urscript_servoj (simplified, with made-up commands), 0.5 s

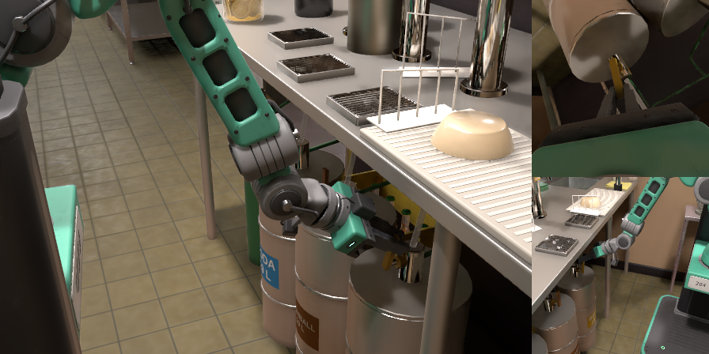R joints 91 43 11 109 -8 -37 12, 86 -611 605, 10 -81 -57, 95 -11 31, 17. Torso joints 331. Camera -680 -204 1174, 86 -20 -46, -25 -97 -3
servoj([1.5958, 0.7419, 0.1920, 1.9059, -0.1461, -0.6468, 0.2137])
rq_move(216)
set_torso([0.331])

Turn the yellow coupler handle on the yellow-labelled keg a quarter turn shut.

servoj([1.6676, 0.7968, 0.2138, 1.8692, -0.2358, -0.7152, 0.5236])
rq_move(254)
